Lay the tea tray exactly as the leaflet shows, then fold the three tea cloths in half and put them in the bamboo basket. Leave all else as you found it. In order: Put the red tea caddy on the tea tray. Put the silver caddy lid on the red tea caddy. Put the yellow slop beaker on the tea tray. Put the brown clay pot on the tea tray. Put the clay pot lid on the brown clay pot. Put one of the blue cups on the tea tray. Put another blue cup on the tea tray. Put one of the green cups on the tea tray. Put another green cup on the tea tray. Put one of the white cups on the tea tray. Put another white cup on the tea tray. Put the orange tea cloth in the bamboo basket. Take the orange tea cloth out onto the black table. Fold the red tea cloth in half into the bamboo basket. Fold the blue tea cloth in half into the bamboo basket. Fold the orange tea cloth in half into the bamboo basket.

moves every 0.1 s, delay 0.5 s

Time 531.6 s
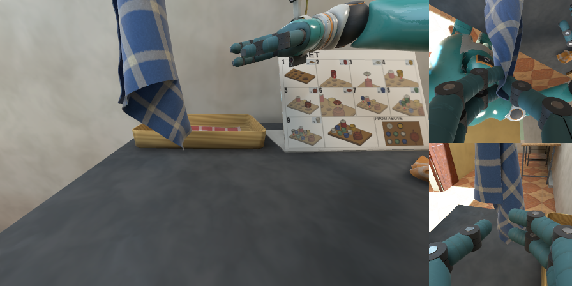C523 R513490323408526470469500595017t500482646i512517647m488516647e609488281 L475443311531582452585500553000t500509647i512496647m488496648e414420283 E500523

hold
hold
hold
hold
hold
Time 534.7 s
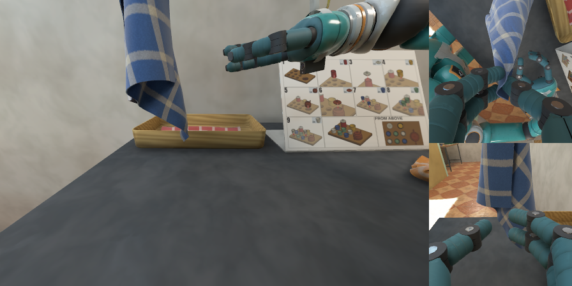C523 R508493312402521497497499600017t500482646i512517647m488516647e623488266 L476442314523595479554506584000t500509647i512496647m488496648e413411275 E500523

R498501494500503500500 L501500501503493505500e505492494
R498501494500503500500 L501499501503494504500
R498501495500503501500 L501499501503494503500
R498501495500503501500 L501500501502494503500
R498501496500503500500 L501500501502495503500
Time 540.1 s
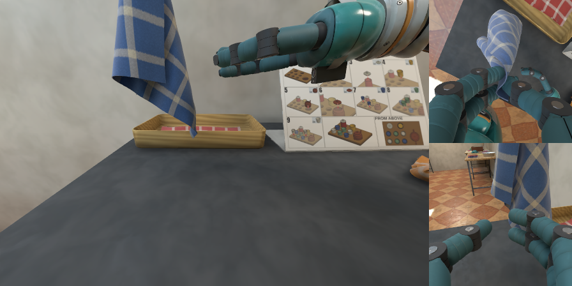C523 R504495303403517516517499599017t500482646i512517647m488516647e628482260 L477441316502600496588500547000t500509647i512496647m488496648e419408276 E500523

L500500500501503500500
hold
hold
hold
hold
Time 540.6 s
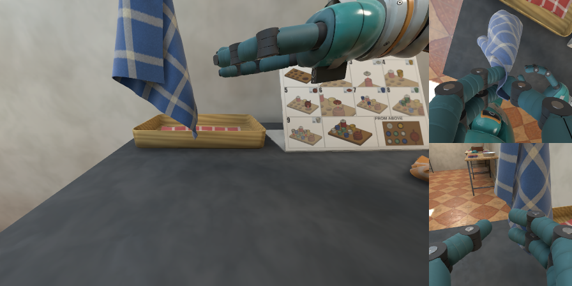C523 R504495303403517516517499599017t500482646i512517647m488516647e628482260 L477441316501600497593501537000t500509647i512496647m488496648e419409276 E500523

hold
hold
hold
hold
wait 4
R498500501500499501500
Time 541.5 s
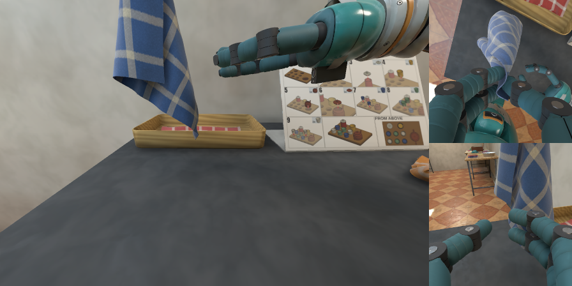C523 R504495303403517516517499599017t500482646i512517647m488516647e628482260 L477441316501600497594500535000t500509647i512496647m488496648e419409276 E500523

R495500501500498502500
R493501502500498502500
R491501503500497502500
R489501503500496503500
R488501503500495504500
R488502504500495504500
R487502504500495504500
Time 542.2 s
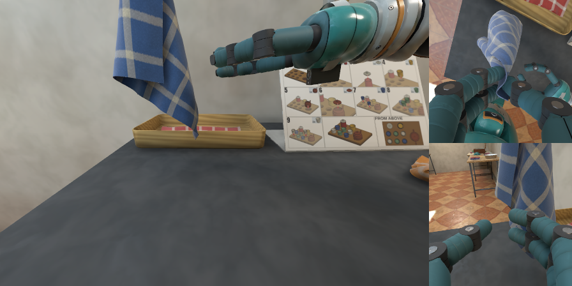C523 R502495304402515514514500599017t500482646i512517647m488516647e626485262 L477441316501600497594500535000t500509647i512496647m488496648e419409276 E500523

R487501503500497503500
R487501502500498502500
R486500502
R486500502
R487500504
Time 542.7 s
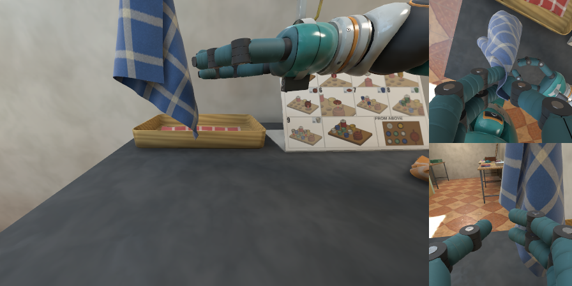C523 R496496305400508505505501600017t500482646i512517647m488516647e619497266 L477441316501600497594500535000t500509647i512496647m488496648e419409276 E500523

R489501505
R493500508
R497500510e495498506
R499500510
R500501509
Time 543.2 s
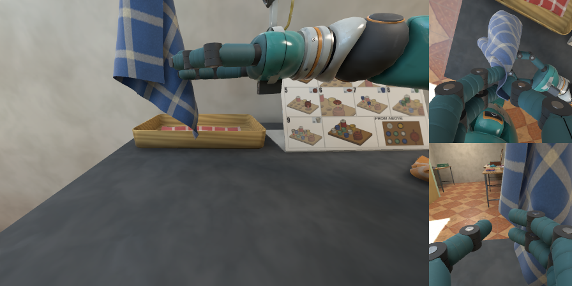C523 R488496307400507503503501600017t500482646i512517647m488516647e613499272 L477441316501600497594500535000t500509647i512496647m488496648e419409276 E500523

R500500508
R500500507
R500500505
R500500503
hold
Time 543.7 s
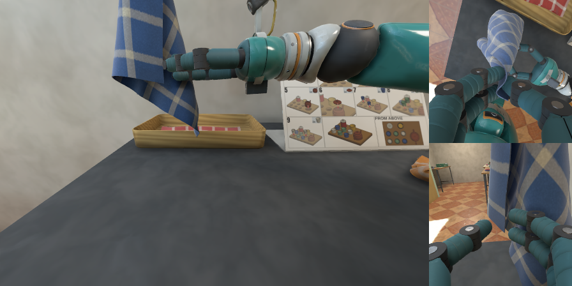C522 R484493313400507503503501600017t500482646i512517647m488516647e608496277 L475438318501600497593500536000t500509647i512496647m488496648e417405278 E500523

hold
hold
hold
hold
hold
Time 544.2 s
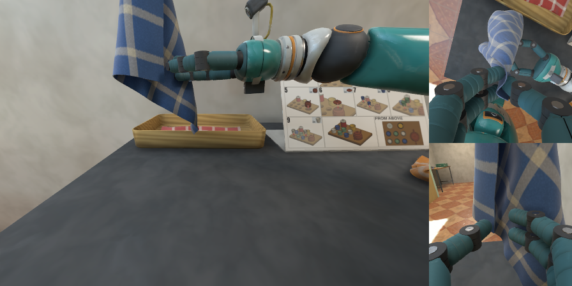C522 R484493316400507503503501600017t500482646i512517647m488516647e607497278 L475438318501600497593500536000t500509647i512496647m488496648e417405278 E500523

hold
hold
hold
hold
hold
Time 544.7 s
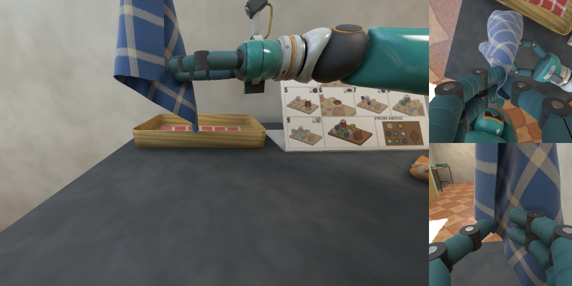C522 R484493316400507503503501600017t500482646i512517647m488516647e607497278 L475438318501600497593500536000t500509647i512496647m488496648e417405278 E500523

hold
hold
hold
hold
hold
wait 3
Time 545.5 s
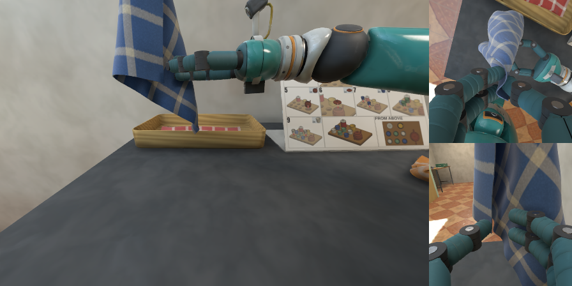C522 R484493316400507503503501600017t500482646i512517647m488516647e607497278 L475438318501600497593500536000t500509647i512496647m488496648e417405278 E500523

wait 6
R498500499501499500500
R496500498501497500500
R495499497500495500500
R494499496500495500500
R493500496501497500500
R493500497
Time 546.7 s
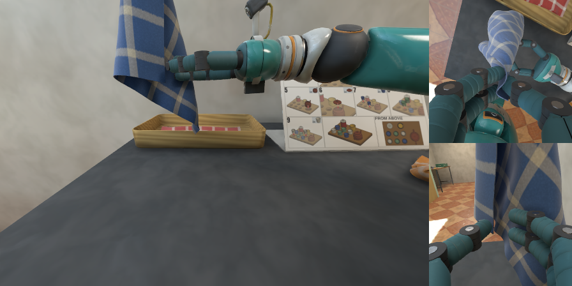C522 R484493316400507503503500600017t500482646i512517647m488516647e607497278 L475438318501600497593500536000t500509647i512496647m488496648e417405278 E500523

R492500498
R492500498
R493501498
R494500498
R495500498
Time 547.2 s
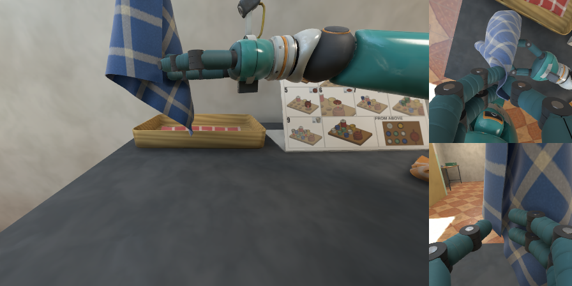C522 R481492314400507496496499600017t500482646i512517647m488516647e603498280 L475438318501600497593500536000t500509647i512496647m488496648e417405278 E500523

R497500499
R498500500
hold
hold
hold
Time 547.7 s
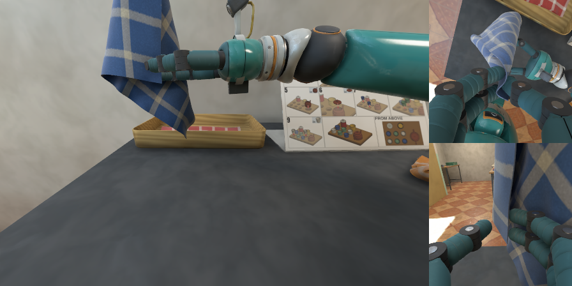C522 R477492313400507496496499600017t500482646i512517647m488516647e601498282 L475438318501600497593500536000t500509647i512496647m488496648e417405278 E500523

hold
hold
hold
hold
hold
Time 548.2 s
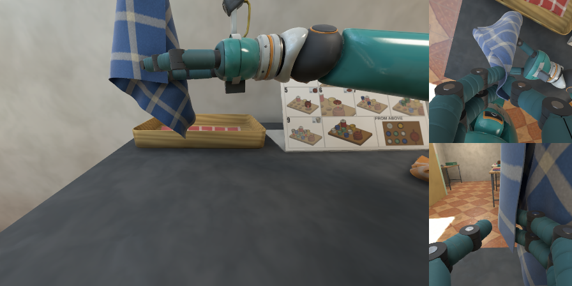C522 R476492312400507496496499600017t500482646i512517647m488516647e601498282 L475438318501600497593500536000t500509647i512496647m488496648e417405278 E500523

hold
hold
hold
hold
hold
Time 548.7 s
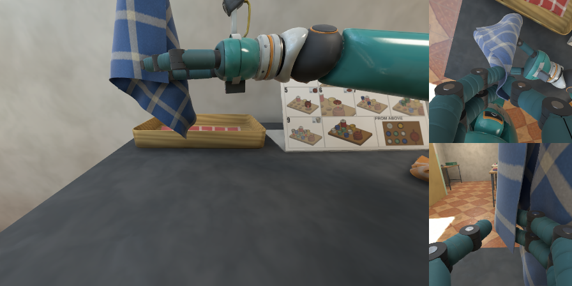C522 R476492312400507496496499600017t500482646i512517647m488516647e601498282 L475438318501600497593500536000t500509647i512496647m488496648e417405278 E500523

hold
hold
hold
hold
Rt500505500i500494500m500494500
hold
